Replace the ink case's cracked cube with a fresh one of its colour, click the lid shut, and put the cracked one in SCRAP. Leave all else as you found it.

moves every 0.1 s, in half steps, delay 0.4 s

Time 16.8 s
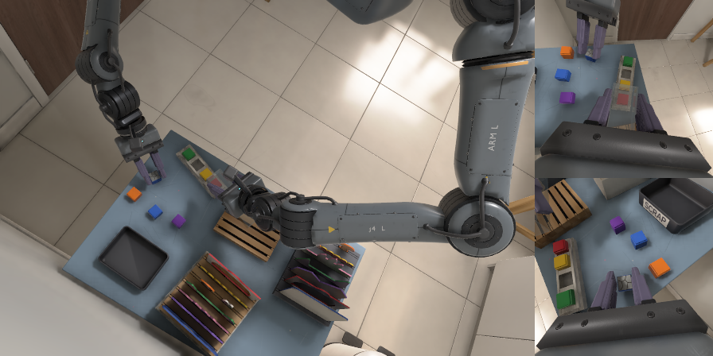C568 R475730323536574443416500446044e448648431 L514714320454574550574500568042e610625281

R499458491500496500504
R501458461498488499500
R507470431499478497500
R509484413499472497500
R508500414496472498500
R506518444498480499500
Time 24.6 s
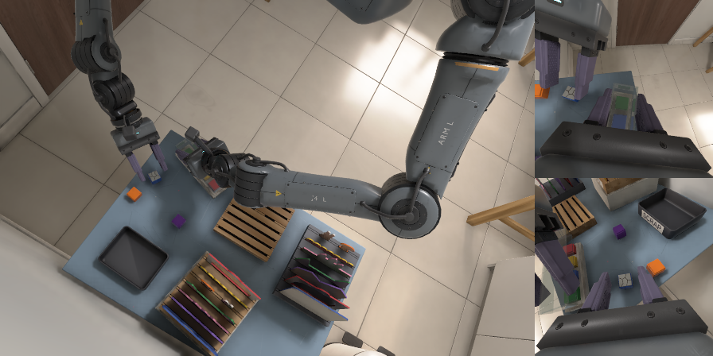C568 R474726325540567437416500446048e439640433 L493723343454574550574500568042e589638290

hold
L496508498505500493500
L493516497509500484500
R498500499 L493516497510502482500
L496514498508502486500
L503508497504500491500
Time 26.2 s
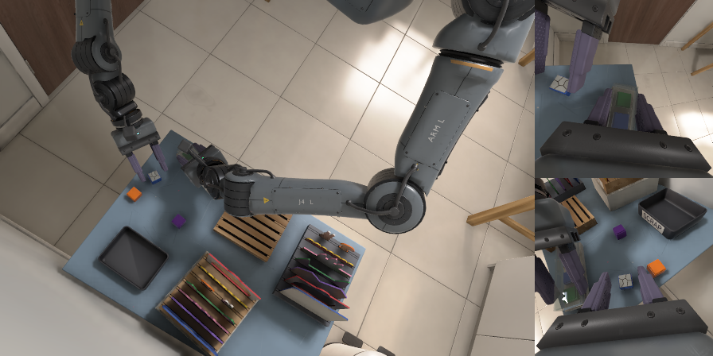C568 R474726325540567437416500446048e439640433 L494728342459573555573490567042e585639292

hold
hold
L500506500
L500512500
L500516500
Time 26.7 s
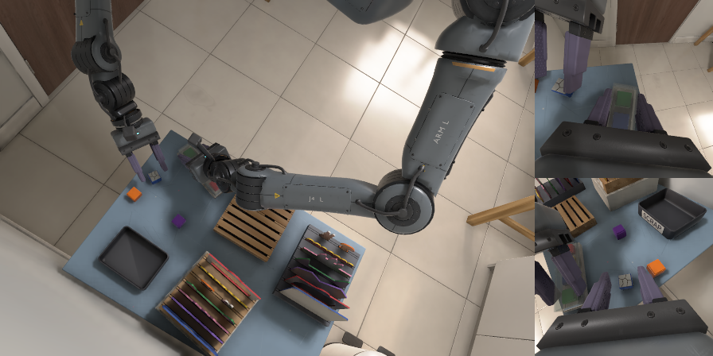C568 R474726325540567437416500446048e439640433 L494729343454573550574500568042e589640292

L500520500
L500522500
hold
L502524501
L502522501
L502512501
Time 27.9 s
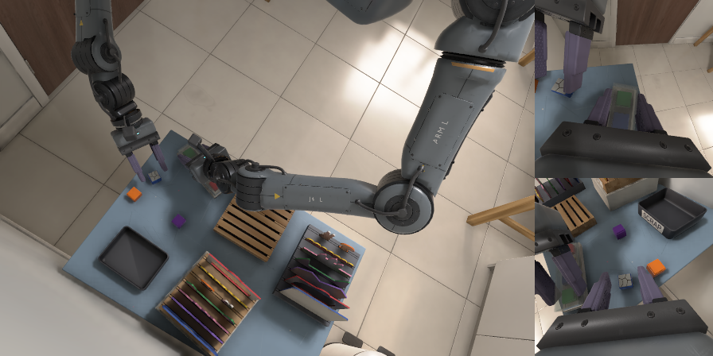C568 R474726325540567437416500446048e439640433 L495729343454573551574500568042e590640292

hold
L500504500500500500507
L500508500
L500508500
L500504500500500500518
L501502498
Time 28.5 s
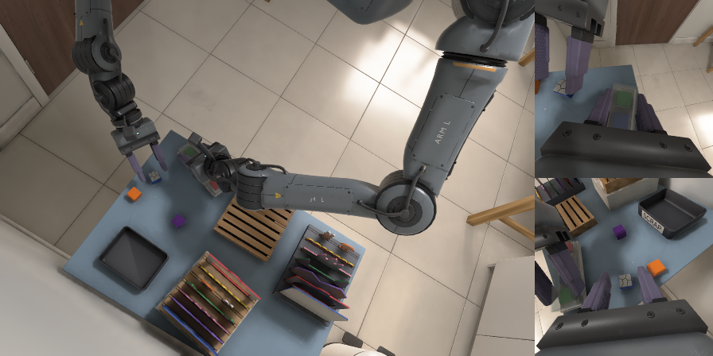C568 R474726325540567437416500446048e439640433 L494728343454573551574500568042e590639291

hold
hold
hold
hold
R501510498500500500494 L503480499
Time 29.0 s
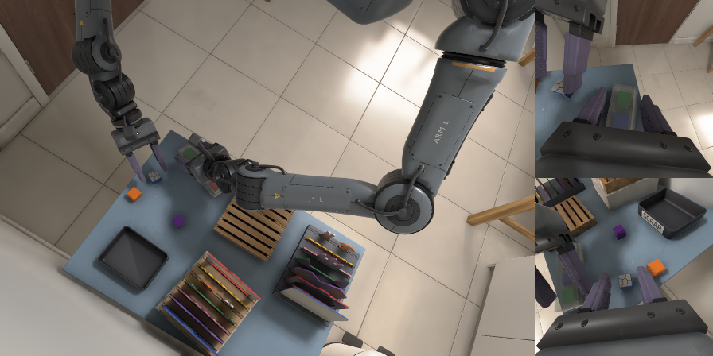C568 R474726325540567437416500446048e439640433 L494729343454573551574500568060e589640292

R503520497 L509456495500500500534
R507524494 L531444489
R504522495 L556442485
L572444485
R501504498500500500477 L574452486
L560466491500500500500
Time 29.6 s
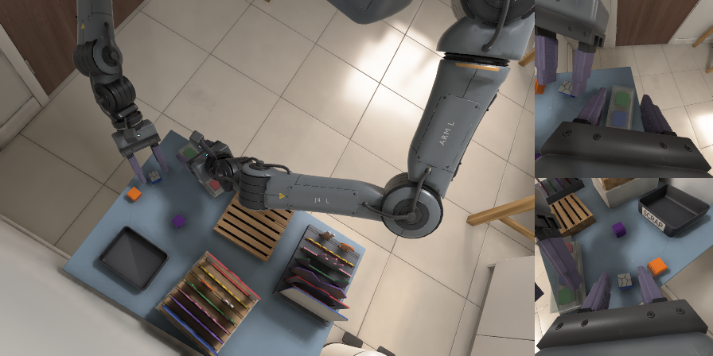C568 R475729324540567437416500446047e440641431 L497721342454573550574500568066e594636288

R501500498 L542478494
L519490497
hold
hold
R500500500
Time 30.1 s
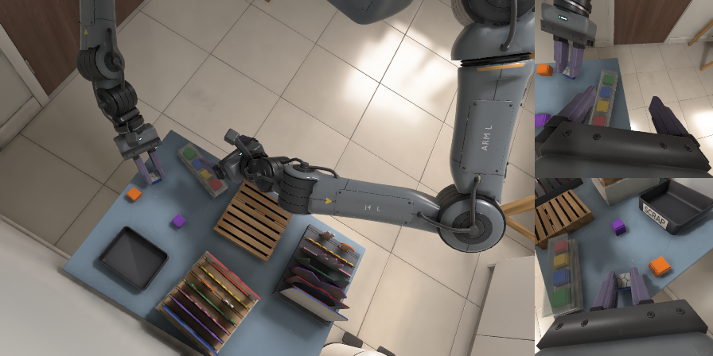C568 R475731324540567437416500446025e441642430 L515709338453573550573500568094e612628283

R500496500
R500480500
R499460497 L500500500
R498446488500504500500
R497444477500510500500
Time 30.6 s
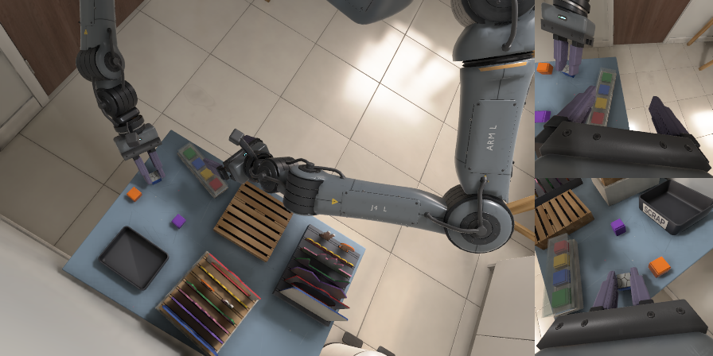C568 R475730324540567437416500446025e441642430 L515709338454573550573500568094e613627283

R494462452500520500500
R490484426500528500500
R489496415500534500500e535534458
R487498414500536500500
R487502418500536500500
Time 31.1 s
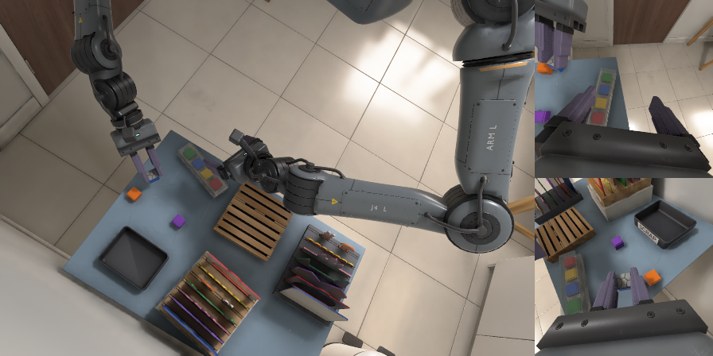C568 R474718316533567433410500456025e438639431 L515709338454573550573500568094e613627283

R486500416499536502500
R486500416499534502500
R487500418500534500500
R487500423500534500500
R489502430499532502500
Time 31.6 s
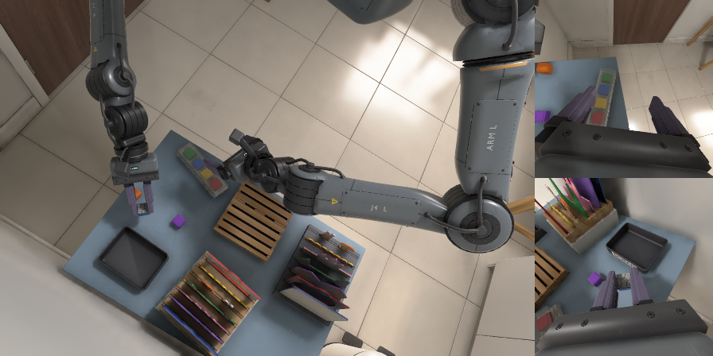C568 R470718294512567426401500485025e449648417 L515709338454573550573500568094e613627283

R493512451499522502500
R495518472500512500500
R496514490
hold
hold
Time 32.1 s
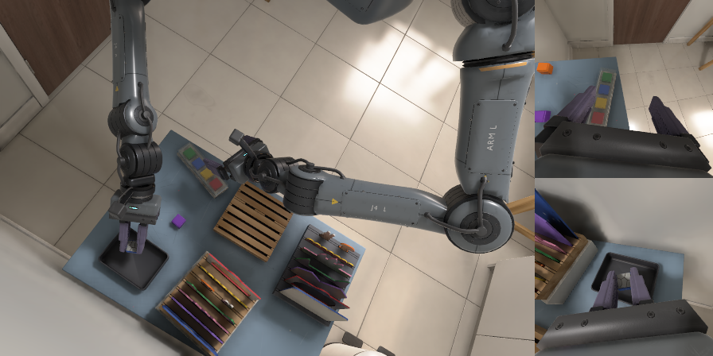C568 R468719275491567426401501513025e460651400 L515709338454573550573500568094e613627283

hold
hold
R502502501
hold
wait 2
R500512496
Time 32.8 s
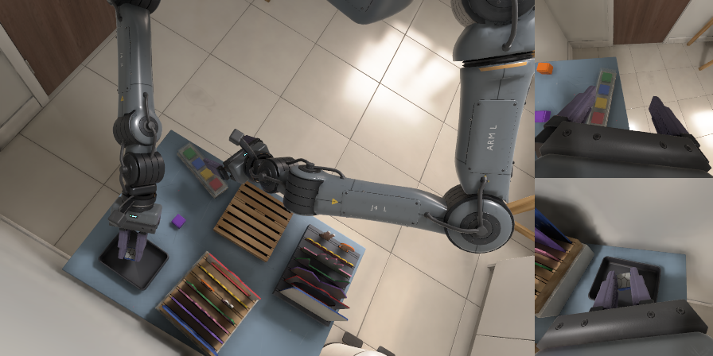C568 R467721273489567426401501515025e462651397 L515709338454573550573500568094e613627283

R499524493
R499530493
R500530496
R499526497
R498520499500502500519
R500510500
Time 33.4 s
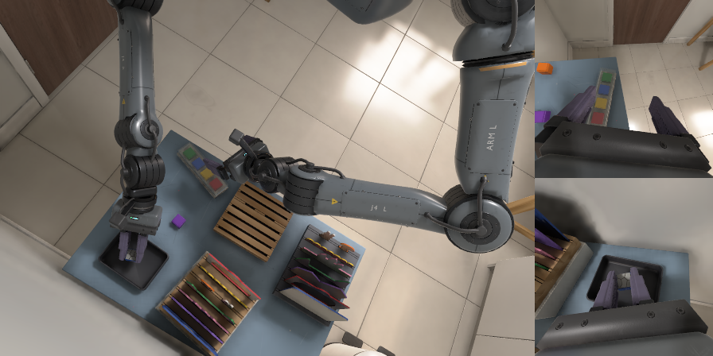C568 R467725273489567426401501515025e464651395 L515709338454573550573500568094e613627283

R502504501
hold
hold
hold
hold
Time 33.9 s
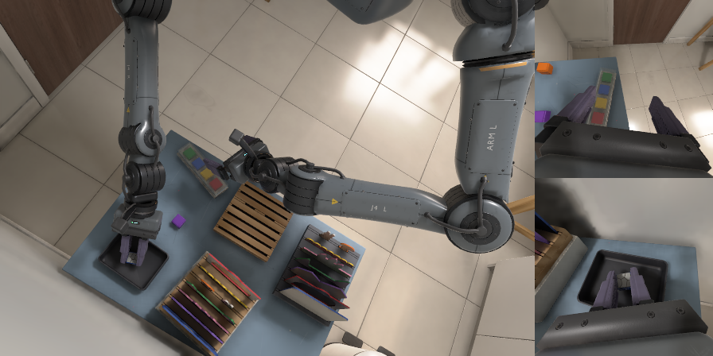C568 R467730272489567426401501516025e467651392 L515709338454573550573500568094e613627283

hold
R499482502
R499462506500500500540
R500446515500500500540e474504537
R504438526500498500540e471504548
R506436542500500500540
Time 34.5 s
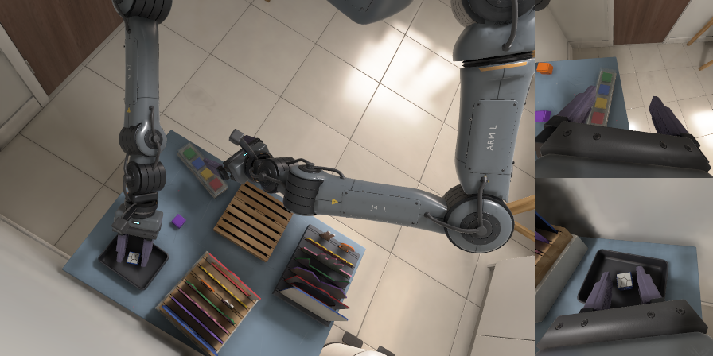C568 R467729272489567426401501516044e466651393 L515709338454573550573500568094e613627283

R507438555500500500533
R510444559
R509448556
R508462543
R505476528
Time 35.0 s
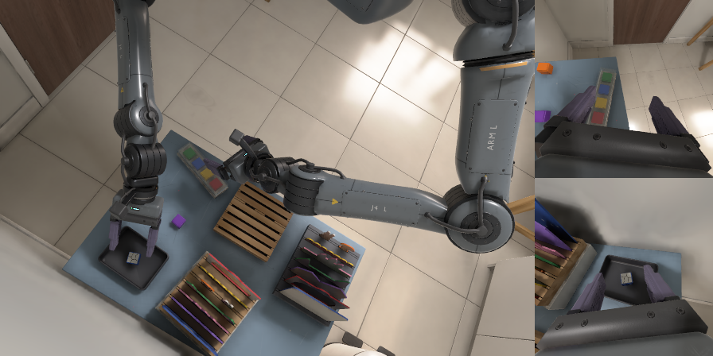C568 R468714280489567426401501516082e457651408 L515709338454573550573500568094e613627283

R503488512
hold
hold
hold
hold
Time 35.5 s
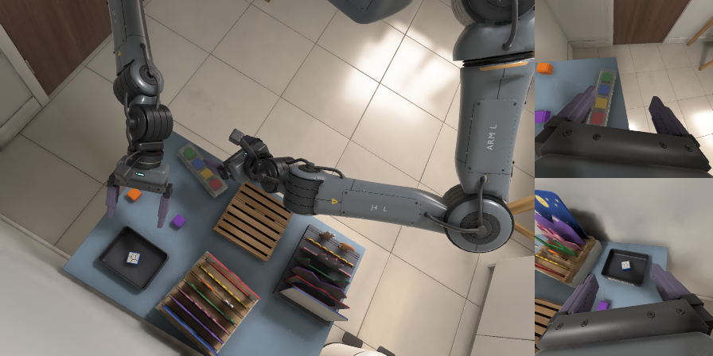C568 R470703292489567426401501515094e452650418 L515709338454573550573500568094e613627283

hold
hold
hold
hold
hold
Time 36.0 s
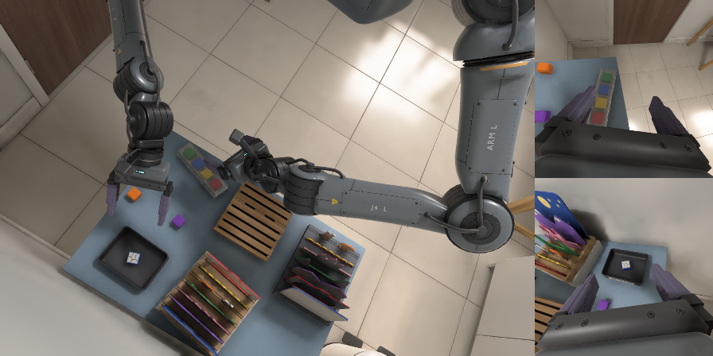C568 R470703292489567426401501515094e452650418 L515709338454573550573500568094e613627283

hold
hold
hold
hold
hold
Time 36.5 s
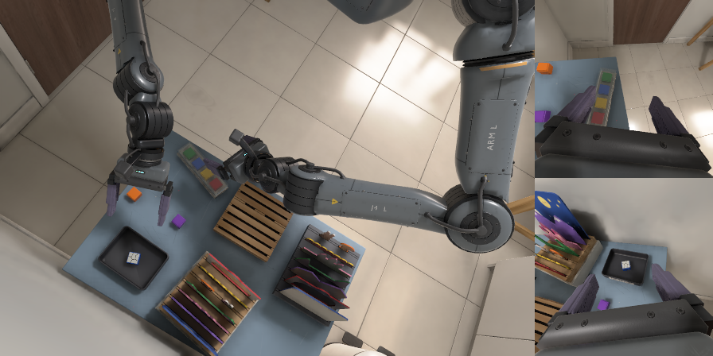C568 R470703292489567426401501515094e452650418 L515709338454573550573500568094e613627283

done
